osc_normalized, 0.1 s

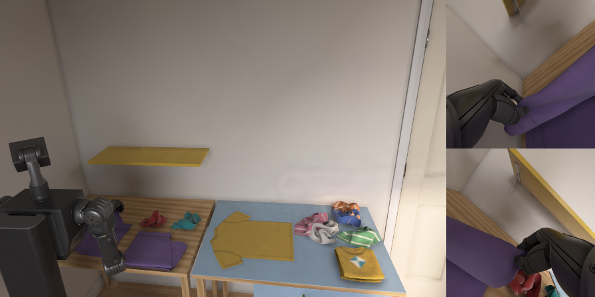R 486 -65 960, 42 -2 -91, 91 -5 42, 0, tips 14 40 101, 21 50 106, 7 48 106, -11 40 103, -23 41 92. L 532 333 879, 38 3 -92, -92 -7 -38, 0, tips 18 -40 102, 18 -52 107, 1 -44 105, -11 -39 102, -23 -40 91. Base. Camera -989 -876 1906, 93 12 -36, 11 -99 -5

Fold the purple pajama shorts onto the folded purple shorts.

[-0.055, 0.009, -0.040, -0.003, -0.023, 0.013, 1.00, 0.000, 0.000, 0.000, 0.000, 0.000, 0.000, 0.000, 0.000, 0.000, 0.000, 0.000, 0.000, 0.000, 0.000, 0.000, -0.005, 0.002, -0.018, 0.000, -0.019, -0.006, 1.00, 0.000, 0.000, 0.000, 0.000, 0.000, 0.000, 0.000, 0.000, 0.000, 0.000, 0.000, 0.000, 0.000, 0.000, 0.000, 0.000, 0.000, 0.000]
